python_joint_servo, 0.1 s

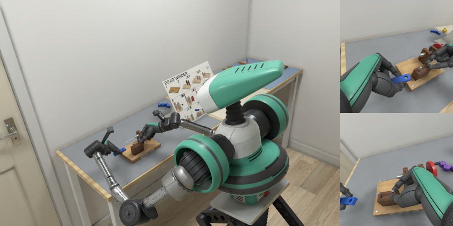R joints 44 14 -41 103 14 -65 87, 598 59 888, 23 72 -65, 94 -34 -5, 0, tips 16 35 125, 16 57 126, 6 44 64, -10 42 58, -22 41 53. L joints 42 37 -11 91 76 -73 17, 593 202 901, -12 -65 -75, -98 18 0, 6, tips 16 -30 124, 16 -59 126, 7 -44 66, -10 -42 59, -21 -40 54. Torso joints 195. Base. Camera -472 804 1773, 65 -58 -50, -69 -72 -6
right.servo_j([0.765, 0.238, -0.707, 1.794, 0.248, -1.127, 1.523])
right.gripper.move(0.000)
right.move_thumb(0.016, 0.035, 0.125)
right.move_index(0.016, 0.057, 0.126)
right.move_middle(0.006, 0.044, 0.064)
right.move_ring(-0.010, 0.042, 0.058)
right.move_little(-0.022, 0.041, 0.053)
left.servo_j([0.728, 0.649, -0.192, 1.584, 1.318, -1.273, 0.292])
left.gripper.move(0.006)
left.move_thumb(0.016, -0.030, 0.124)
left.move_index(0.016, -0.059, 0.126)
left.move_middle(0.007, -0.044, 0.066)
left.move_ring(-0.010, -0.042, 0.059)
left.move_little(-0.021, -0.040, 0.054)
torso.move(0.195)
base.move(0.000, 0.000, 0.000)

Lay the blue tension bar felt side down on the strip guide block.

right.gripper.move(0.004)
right.move_thumb(0.016, 0.032, 0.125)
right.move_index(0.015, 0.060, 0.126)
right.move_little(-0.021, 0.041, 0.053)
left.gripper.move(0.000)
left.move_thumb(0.016, -0.035, 0.123)
left.move_index(0.016, -0.053, 0.124)
left.move_ring(-0.010, -0.041, 0.059)
